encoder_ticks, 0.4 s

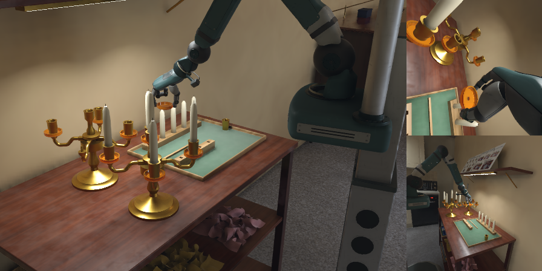R joints 2 33 118 -13 -30, 608 -26 993, 14 -31 -94, 93 36 2, 33, tips 15 15 124, 15 80 125, 7 44 63. Torso joints 735. Base. Camera -34 1277 1503, 33 -86 -40, -93 -36 2
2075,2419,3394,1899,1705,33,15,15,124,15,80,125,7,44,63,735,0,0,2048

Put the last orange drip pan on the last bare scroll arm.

1953,2433,3266,2005,1716,18,16,29,122,17,66,124,7,44,63,735,0,0,2048
